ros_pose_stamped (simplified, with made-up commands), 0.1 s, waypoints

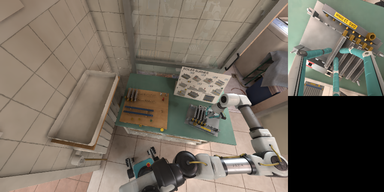R 255 -668 76, -4 2 -100, 72 69 -2, 25, tips 0 -20 200, 16 10 199, -15 9 199. Base. Camera 155 -37 992, 47 -18 -86, -36 -93 -1
pose: {position: {x: 0.2550, y: -0.6675, z: 0.0764}, orientation: {x: -0.393, y: -0.919, z: 0.000, w: 0.022}}
gripper: {position: 0.0245}
thumb: {thumb_x: 0.0000, thumb_y: -0.0202, thumb_z: 0.1999}
index: {index_x: 0.0156, index_y: 0.0098, index_z: 0.1994}
middle: {middle_x: -0.0149, middle_y: 0.0089, middle_z: 0.1989}
base: {forward: 0.0000, left: 0.0000, turn_left: 0.000}

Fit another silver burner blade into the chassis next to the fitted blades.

pose: {position: {x: 0.2554, y: -0.6673, z: 0.0772}, orientation: {x: -0.393, y: -0.919, z: 0.000, w: 0.022}}
gripper: {position: 0.0287}
thumb: {thumb_x: 0.0000, thumb_y: -0.0205, thumb_z: 0.2000}
index: {index_x: 0.0169, index_y: 0.0106, index_z: 0.1998}
middle: {middle_x: -0.0189, middle_y: 0.0109, middle_z: 0.1999}
base: {forward: 0.0002, left: 0.0005, turn_left: 0.000}
